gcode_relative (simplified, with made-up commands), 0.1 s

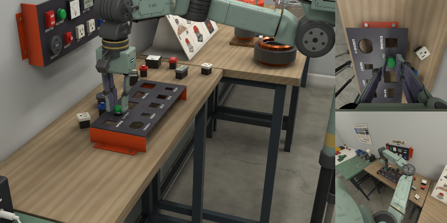R 582 485 78, 1 0 -100, 98 18 1, 23. Camera -55 1325 578, 45 -77 -45, -86 -51 0

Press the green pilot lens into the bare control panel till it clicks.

G91 G1 X-0.1 Y-0.5 Z-3.1 A0.0 B0.0 C0.0 S12.7
